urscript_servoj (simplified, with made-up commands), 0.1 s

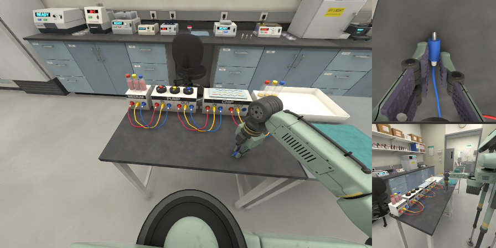R joints 96 92 -80 127 98 -96 -87, 544 -203 20, 0 0 -100, 88 48 0, 12. Torso joints 581. Base. Head 5 47. Camera 235 7 510, 68 6 -73, 9 -100 0
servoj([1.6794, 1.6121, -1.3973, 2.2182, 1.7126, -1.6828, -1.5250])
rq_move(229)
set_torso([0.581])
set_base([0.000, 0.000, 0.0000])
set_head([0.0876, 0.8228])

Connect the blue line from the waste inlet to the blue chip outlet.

servoj([1.6796, 1.6206, -1.3816, 2.2125, 1.7283, -1.6906, -1.5020])
rq_move(254)
